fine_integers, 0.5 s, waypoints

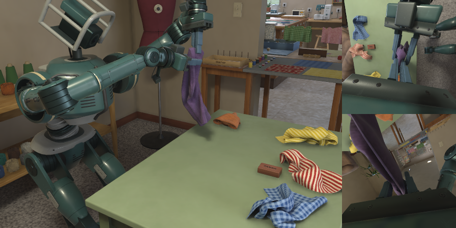R 477 134 1131, 27 94 -19, -93 31 21, 31. L 479 146 1163, 14 -27 -95, -94 25 -21, 6. Base. Camera 1036 -873 1362, -51 78 -35, 84 54 -2
47726,13411,113075,-9665,16334,10705,3064,47931,14576,116298,18321,-24492,4697,618,0,0,0

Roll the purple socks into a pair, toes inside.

47723,13413,113068,-9667,16336,10708,0,47934,14583,116301,18332,-24481,4701,688,1,0,0
